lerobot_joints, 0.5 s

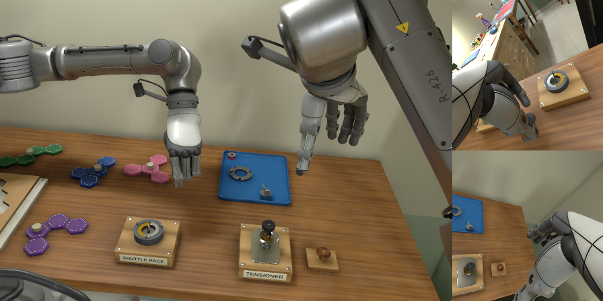R joints 69 67 -32 109 -110 97 -131, 592 -235 302, 0 0 -100, 100 0 0, 104, tips 9 -10 133, 25 112 135, 7 113 135, -11 113 131. L joints 69 40 -55 94 116 -83 -64, 573 43 101, -5 -5 -100, 62 78 -7, 3, tips 17 -36 122, 19 -66 124, 7 -46 78, -11 -44 71. Torso joints 672. Camera 69 -454 639, 67 50 -54, 64 -77 7
{"right_j1.pos": 69.5, "right_j2.pos": 66.7, "right_j3.pos": -32.4, "right_j4.pos": 108.8, "right_j5.pos": -110.1, "right_j6.pos": 96.8, "right_j7.pos": -130.9, "right_grip.pos": 100, "right_thumb_x.pos": 8.8, "right_thumb_y.pos": -9.9, "right_thumb_z.pos": 133.1, "right_index_x.pos": 24.9, "right_index_y.pos": 112.2, "right_index_z.pos": 134.9, "right_middle_x.pos": 6.5, "right_middle_y.pos": 112.7, "right_middle_z.pos": 135.4, "right_ring_x.pos": -11.4, "right_ring_y.pos": 113.1, "right_ring_z.pos": 131.4, "left_j1.pos": 68.8, "left_j2.pos": 40.2, "left_j3.pos": -55.0, "left_j4.pos": 94.5, "left_j5.pos": 115.5, "left_j6.pos": -83.0, "left_j7.pos": -63.6, "left_grip.pos": 3, "left_thumb_x.pos": 17.3, "left_thumb_y.pos": -36.4, "left_thumb_z.pos": 122.5, "left_index_x.pos": 18.8, "left_index_y.pos": -65.5, "left_index_z.pos": 124.1, "left_middle_x.pos": 7.0, "left_middle_y.pos": -46.4, "left_middle_z.pos": 78.3, "left_ring_x.pos": -11.0, "left_ring_y.pos": -43.5, "left_ring_z.pos": 70.6, "t1.pos": 671.8}

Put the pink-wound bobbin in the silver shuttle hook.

{"right_j1.pos": 69.5, "right_j2.pos": 66.7, "right_j3.pos": -32.3, "right_j4.pos": 108.8, "right_j5.pos": -110.0, "right_j6.pos": 96.9, "right_j7.pos": -130.9, "right_grip.pos": 100, "right_thumb_x.pos": 8.8, "right_thumb_y.pos": -9.9, "right_thumb_z.pos": 133.1, "right_index_x.pos": 24.9, "right_index_y.pos": 112.2, "right_index_z.pos": 134.9, "right_middle_x.pos": 6.5, "right_middle_y.pos": 112.7, "right_middle_z.pos": 135.4, "right_ring_x.pos": -11.4, "right_ring_y.pos": 113.1, "right_ring_z.pos": 131.4, "left_j1.pos": 67.7, "left_j2.pos": 46.1, "left_j3.pos": -57.8, "left_j4.pos": 95.8, "left_j5.pos": 101.5, "left_j6.pos": -62.0, "left_j7.pos": -32.2, "left_grip.pos": 3, "left_thumb_x.pos": 17.1, "left_thumb_y.pos": -36.5, "left_thumb_z.pos": 122.5, "left_index_x.pos": 18.8, "left_index_y.pos": -65.4, "left_index_z.pos": 124.0, "left_middle_x.pos": 7.0, "left_middle_y.pos": -46.5, "left_middle_z.pos": 79.7, "left_ring_x.pos": -11.1, "left_ring_y.pos": -43.5, "left_ring_z.pos": 70.6, "t1.pos": 671.5}
